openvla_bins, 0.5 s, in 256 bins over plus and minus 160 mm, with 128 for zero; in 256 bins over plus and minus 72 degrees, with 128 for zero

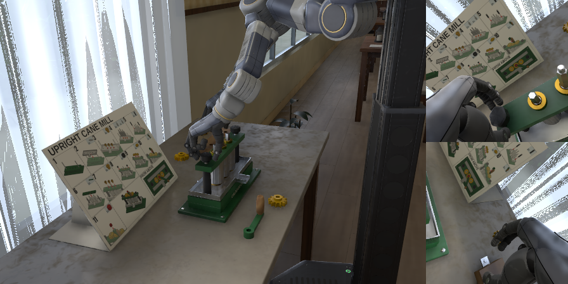R 19 -57 1444, 3 93 37, -96 13 -25, 42, tips 15 18 124, 24 75 125, 7 75 125, -10 41 66, -21 39 59. L -19 37 1102, 3 92 38, 94 10 -32, 36, tips 15 -22 124, 24 -73 125, 6 -73 125, -10 -40 66, -21 -39 59. Base. Camera 622, -3 -93 -37

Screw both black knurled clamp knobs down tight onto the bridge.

142 116 82 129 146 135 112 128 128 128 128 128 128 128 128 128 128 128 128 128 128 128 127 102 117 128 132 130 109 128 131 128 128 126 128 128 126 128 128 128 128 128 128 128 128 128 128
